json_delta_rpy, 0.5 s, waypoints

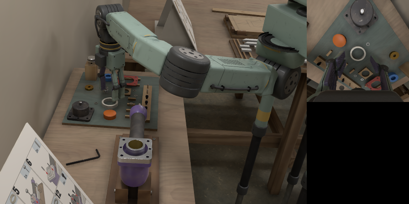R 639 -257 64, 0 0 -100, 40 -92 0, 69. Camera 898 758 666, -32 -79 -52, -94 34 6

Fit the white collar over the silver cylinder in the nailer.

{"arm": {"position": {"x": 1.1, "y": 0.3, "z": -30.1}, "rotation": {"roll": -0.1, "pitch": -0.1, "yaw": 0.5}}}
